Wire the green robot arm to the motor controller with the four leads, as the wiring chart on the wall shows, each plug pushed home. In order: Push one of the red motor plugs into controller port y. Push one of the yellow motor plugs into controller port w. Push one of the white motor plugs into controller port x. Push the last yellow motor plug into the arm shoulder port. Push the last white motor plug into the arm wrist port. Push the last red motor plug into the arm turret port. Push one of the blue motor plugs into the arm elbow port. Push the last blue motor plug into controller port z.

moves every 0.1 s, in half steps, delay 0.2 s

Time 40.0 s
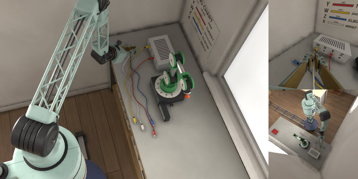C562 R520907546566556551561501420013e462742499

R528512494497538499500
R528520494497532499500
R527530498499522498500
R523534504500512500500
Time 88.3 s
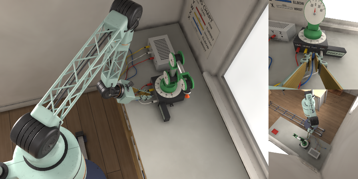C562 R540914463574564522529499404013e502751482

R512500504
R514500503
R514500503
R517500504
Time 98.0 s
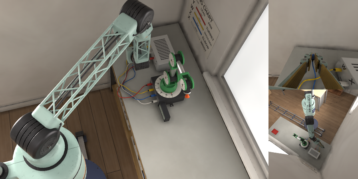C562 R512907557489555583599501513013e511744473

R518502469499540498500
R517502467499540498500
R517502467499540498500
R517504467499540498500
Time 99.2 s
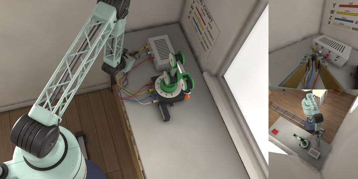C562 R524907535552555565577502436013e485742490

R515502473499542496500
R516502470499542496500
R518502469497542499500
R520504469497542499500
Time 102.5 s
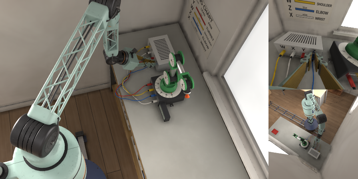C562 R548915524579556523528500404013e477749495

R498500501
R497500499
hold
hold
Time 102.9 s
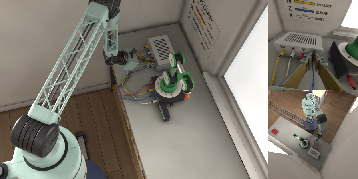C562 R548915524580555524528500404013e477750495

R497500499498502501514
R497500499500502500510
R497500499500500500500
hold
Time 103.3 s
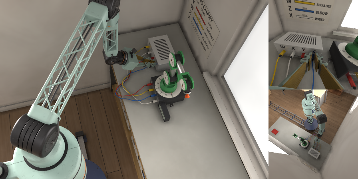C562 R548915524580555523527500404019e476750495

hold
hold
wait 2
R485484495
R470466490500500500540
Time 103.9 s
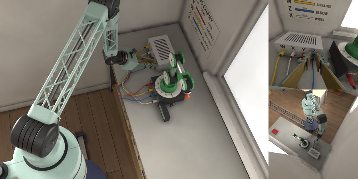C562 R548915524580555523528500404023e476750495

R452448480500500500540
R439444470500500500540
R432442462498502501540
R430444457498502501540
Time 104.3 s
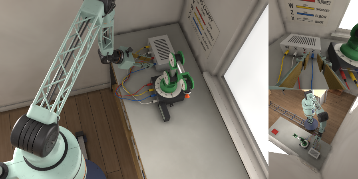C562 R538905519580556524529501404052e469740495

R431448454498502501540
R433450455496504501540
R442456460496504501500
R451466468
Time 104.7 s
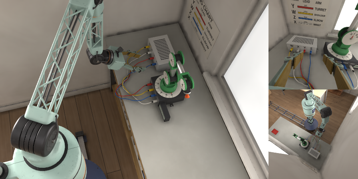C562 R523892510579557524529501404109e458726495

R467476476
R480486486
R489492494
hold
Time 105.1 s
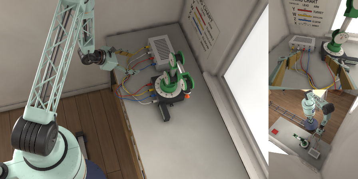C562 R514886504578557524529500404120e451720495

hold
hold
hold
hold
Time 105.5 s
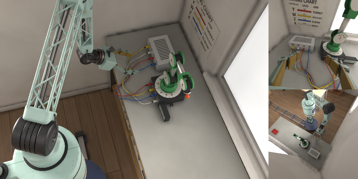C562 R514886504579557523528500404120e450720495

hold
hold
hold
hold
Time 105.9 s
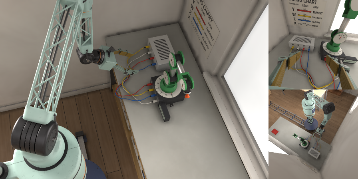C562 R514886504579557522528500404120e450720495

hold
hold
hold
hold
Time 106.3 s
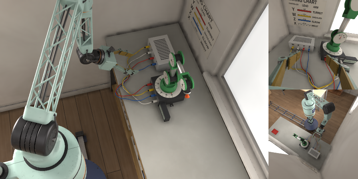C562 R514886504579557522528500404120e450720495

done
